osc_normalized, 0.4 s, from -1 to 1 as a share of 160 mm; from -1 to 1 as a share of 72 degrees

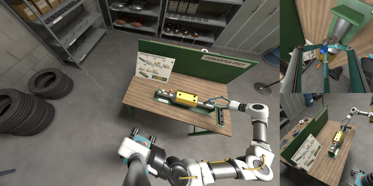R 664 -441 175, 31 60 -74, -95 11 -30, 18, tips 0 -19 199, 11 5 197, -14 8 199. Base. Camera 97 14 991, 41 20 -89, 41 -91 -1

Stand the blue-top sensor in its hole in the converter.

[0.002, 0.001, -0.009, 0.000, 0.000, 0.000, 0.73, 0.000, -0.076, 0.017, 0.037, 0.026, 0.011, -0.065, 0.077, 0.027, 0.000, 0.000, 0.000]
